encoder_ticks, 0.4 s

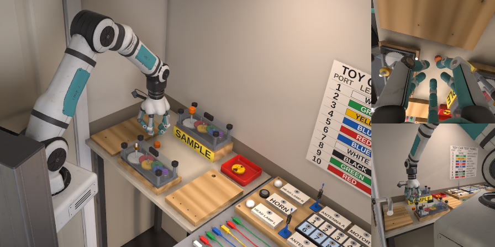R joints 5 34 101 0 46 55, 602 -49 896, -1 0 -100, 50 -87 -1, 36, tips 0 -26 146, 24 -9 146, 15 21 146, -15 21 146, -25 -8 146. Torso joints 667. Base. Camera -640 -737 1928, 75 34 -58, 45 -89 7
2108,2434,3193,2050,2570,2670,36,0,-26,146,24,-9,146,15,21,146,-15,21,146,-25,-8,146,667,0,0,2048

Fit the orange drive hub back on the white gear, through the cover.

2114,2513,3156,2054,2525,2404,36,0,-26,146,25,-9,146,15,21,146,-15,21,146,-24,-8,146,667,0,0,2048
